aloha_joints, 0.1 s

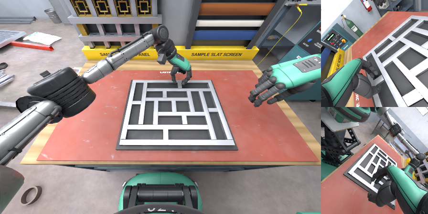R joints 100 93 -77 114 128 -85 -70, 392 -321 161, 0 0 -100, -4 100 0, 32, tips 15 23 124, 24 70 125, 7 70 125, -10 40 66, -21 39 60. L joints 87 7 -68 58 92 -71 -50, 593 -95 56, 0 0 -100, 5 100 0, 27, tips 15 -26 124, 23 -68 125, 6 -68 125, -10 -42 57, -22 -41 52. Torso joints 143. Base. Head 0 41. Camera 193 -1 426, 56 0 -83, 0 -100 0
[1.526, 0.116, -1.195, 1.007, 1.607, -1.238, -0.866, 0.28, 0.015, -0.026, 0.124, 0.023, -0.068, 0.125, 0.006, -0.068, 0.125, -0.010, -0.042, 0.057, -0.022, -0.041, 0.052, 1.748, 1.627, -1.345, 1.994, 2.240, -1.478, -1.229, 0.33, 0.015, 0.023, 0.124, 0.024, 0.070, 0.125, 0.007, 0.070, 0.125, -0.010, 0.040, 0.066, -0.021, 0.039, 0.060, 0.143, 0.000, 0.000, 0.000, -0.001, 0.718]

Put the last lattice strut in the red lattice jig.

[1.532, 0.247, -1.165, 1.170, 1.628, -1.290, -0.817, 0.32, 0.015, -0.024, 0.124, 0.023, -0.070, 0.125, 0.006, -0.070, 0.125, -0.010, -0.041, 0.063, -0.021, -0.040, 0.055, 1.748, 1.627, -1.345, 1.995, 2.240, -1.477, -1.227, 0.33, 0.015, 0.024, 0.124, 0.024, 0.070, 0.125, 0.006, 0.070, 0.125, -0.010, 0.040, 0.066, -0.021, 0.039, 0.060, 0.143, 0.000, 0.000, 0.000, 0.000, 0.717]
